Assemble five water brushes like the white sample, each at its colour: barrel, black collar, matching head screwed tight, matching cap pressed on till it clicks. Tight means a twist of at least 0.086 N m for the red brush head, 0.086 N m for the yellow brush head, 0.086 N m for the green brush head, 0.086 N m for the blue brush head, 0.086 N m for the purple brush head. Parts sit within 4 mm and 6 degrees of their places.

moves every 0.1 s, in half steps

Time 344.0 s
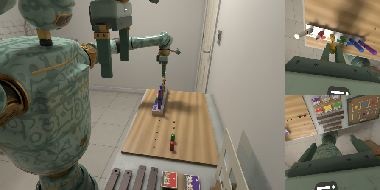C525 R486530349499600500480500402110e442500298 L533599530500600500480500402017e462553537

hold
hold
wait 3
L498504500
L498508500
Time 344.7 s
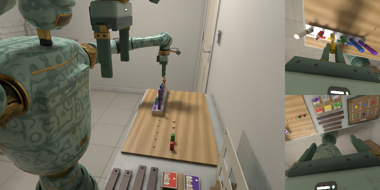C525 R486530349499600500480500402110e442500298 L533599530500600500480500402017e462553537

L498516498
L500524498
L500534500
L500538500
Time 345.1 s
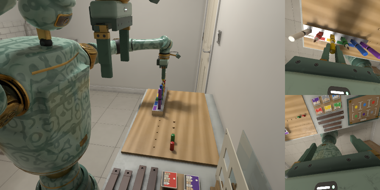C525 R486530349499600500480500402110e442500298 L533606530500600500480500402017e461553537

L500532500
L498522500
L498512500
L500506500
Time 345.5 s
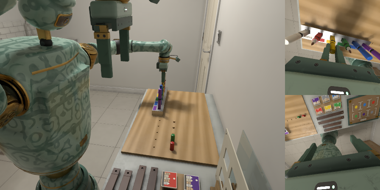C525 R486530349499600500480500402110e442500298 L533610530500600500480500402017e461554537

L500502500
L498500500500500500513
L498500500
hold
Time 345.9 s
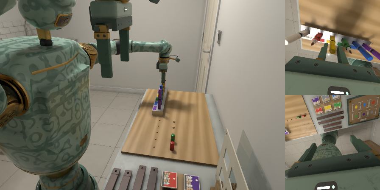C525 R486530349499600500480500402110e442500298 L533611530500600500480500402030e461554537

hold
L500494500
L500476500
L498460500
L498456500
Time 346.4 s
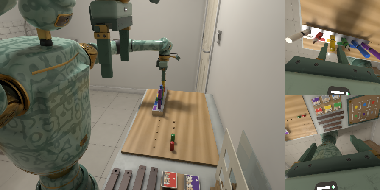C525 R486530349499600500480500402110e442500298 L533606530500600500480500402030e461554537

L498462500
L498478500
hold
hold
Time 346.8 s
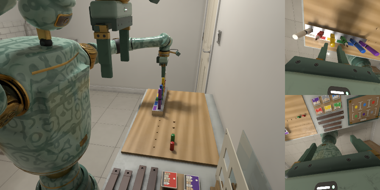C525 R486530349499600500480500402110e442500298 L533601530500600500480500402030e461553537

L500500498500500500470
hold
hold
hold
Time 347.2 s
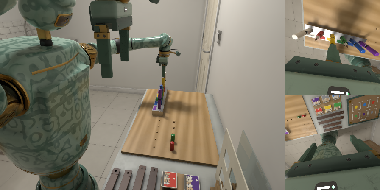C525 R486530349499600500480500402110e442500298 L533601530500600500480500402000e461553537

hold
L500506500
L500512500
L498514500
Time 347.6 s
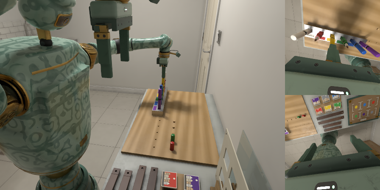C525 R486530349499600500480500402110e442500298 L533603530500600500480500402000e461553537

L498514500
L498514500
L500518500
L500522502
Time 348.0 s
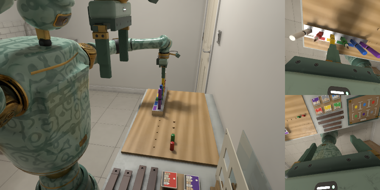C525 R485530348499600500480500402110e442500298 L533604530501600500480500402000e461553537

L500524502
L500526502
hold
hold
L500512500
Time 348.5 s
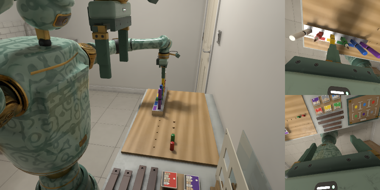C525 R485530348499600501480500402110e442500297 L533604530501600500480500402000e461553537

L500500500
L500492502
L500484500
L498484498
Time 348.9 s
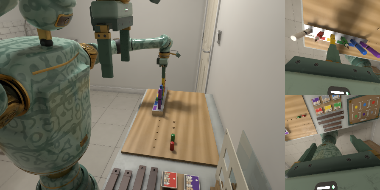C525 R486530349499600500480500402110e442500298 L533602530500600500480500402000e461553537

L498494498500500500530
hold
L500500502
hold
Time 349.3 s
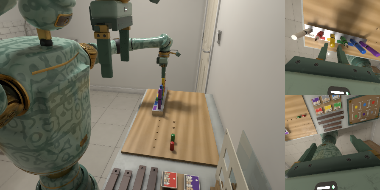C525 R486530349499600500480500402110e442500298 L533602530500600500480500402030e461553537

L500500500
L500516500
L500534500
L498536498
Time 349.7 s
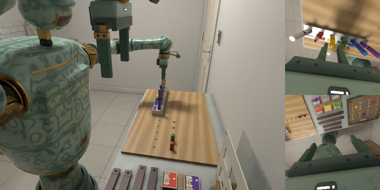C525 R486530349499600500480500402110e442500298 L533606530500600500480500402030e461554537

L498530500
L498516500
L500504500
hold
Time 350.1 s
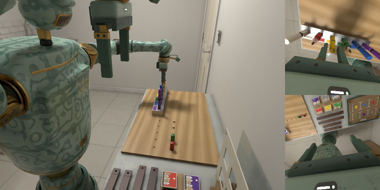C525 R486530349499600500480500402110e442500298 L533610530500600500480500402030e461554537

L500500500500500500487
hold
hold
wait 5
L498494500
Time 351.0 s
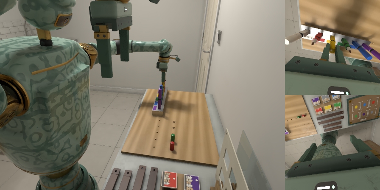C525 R486530349499600500480500402110e442500298 L533610530500600500480500402018e461554537

L498490500
hold
L500496500
hold
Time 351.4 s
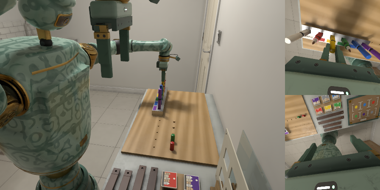C525 R486530349499600500480500402110e442500298 L533608530500600500480500402018e461554537

hold
hold
L498504498
L498508500
L498506500
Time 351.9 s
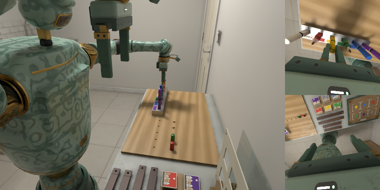C525 R486530349499600500480500402110e442500298 L533610530500600500480500402018e461554537

L500502500500500500520
hold
hold
hold
L498494500
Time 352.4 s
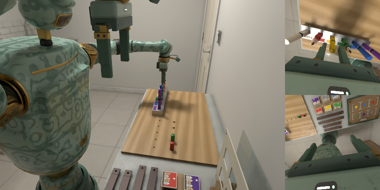C525 R486530349499600500480500402110e442500298 L533610530500600500480500402038e461554537

L498462498
L499430490
L500430460500494500500
L500448426500490500500
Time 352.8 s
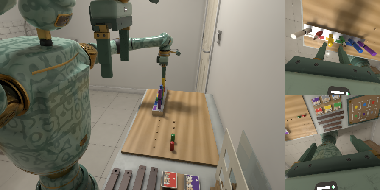C525 R486530349499600500480500402110e442500298 L533599526500600500482500402038e462553536

L502472406500486500500
L502492398500486500500
L502506396500486502500
L502512394498484502500e543504477
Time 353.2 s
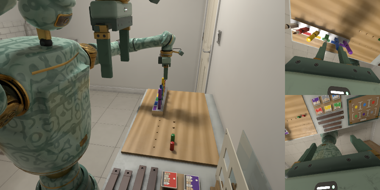C525 R486530349499600500480500402110e442500298 L534596505500600501492501400038e469555533

L502518394498484500500
L500520396500486500500
L500524398500486500500
L502526398498486500500
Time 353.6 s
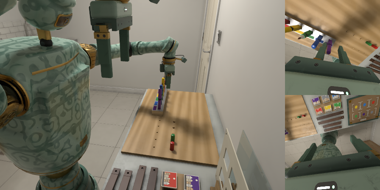C525 R486530349499600500480500402110e442500298 L534600482500600501503501400038e479557527

L502530398498486500500
L502532400498486500500
L502534402500486500500
L502536400500486500500
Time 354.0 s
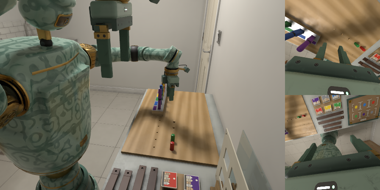C525 R486530349499600500480500402110e442500298 L534608460499600500514500401038e490561516

L502538402500486498500
L500540404498486498500
L500544406498486500500
L501548408500488500500
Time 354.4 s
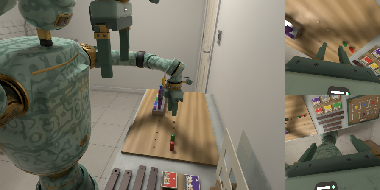C525 R486530349499600500480500402110e442500298 L535617439500600500524500403038e499566502

L501550418500490500500
L500550432498490498500
L499544456498492498500
L501534478
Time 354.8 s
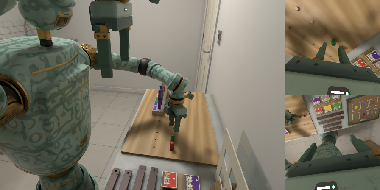C525 R486530349499600500480500402110e442500298 L535627424500600500531500405038e503572489

L502520492
L500506498
hold
hold
hold
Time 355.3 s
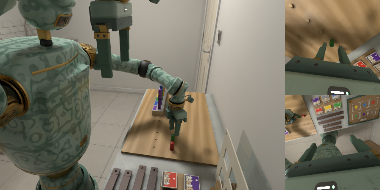C525 R486530349499600500480500402110e442500298 L535630423500600500532500405038e503574488

hold
L496510500
L492520502
L494522502
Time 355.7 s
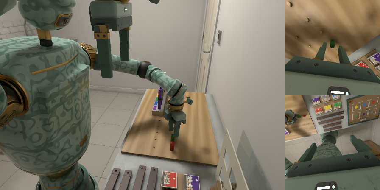C525 R486530349499600500480500402110e442500298 L534633423500600500532500405038e503575488

L498522500
L500524498
L500526500
L500522502
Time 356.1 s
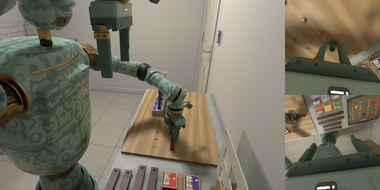C525 R486530349499600500480500402110e442500298 L534638423500600500531500405038e502578488

L498516500
L498508500
hold
hold
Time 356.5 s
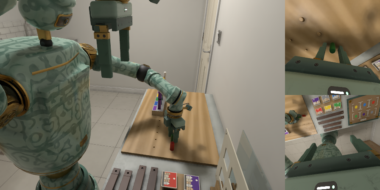C525 R486530349499600500480500402110e442500298 L534640423500600500532500405038e501580487

L500500500500500500471
hold
hold
hold
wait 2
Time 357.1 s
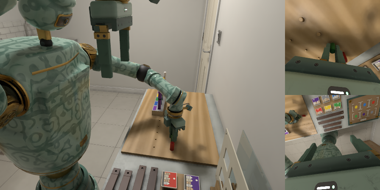C525 R486530349499600500480500402110e442500298 L534640423500600500532500405017e501580487

L498466502
L498434506
L498420530
L495420556
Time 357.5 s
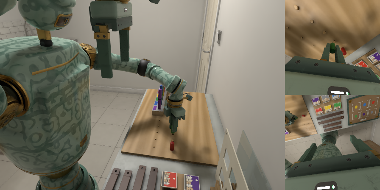C525 R486530348499600500480500402110e442500298 L534627427501600500532499405017e502573491

L494428576
L493434587
L493442593
L494446595
